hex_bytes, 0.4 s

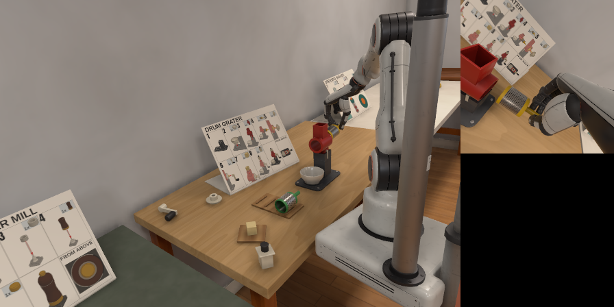R 425 482 1392, 7 99 8, -72 0 69, 8, tips 21 52 177, 33 81 178, 9 80 178, -15 61 79, -31 59 72. Base. Camera 1480, -4 37 93, 99 11 0

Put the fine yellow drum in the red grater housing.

8A07BB808800800800FFF800800800800800800800800800800800800800800800800800800
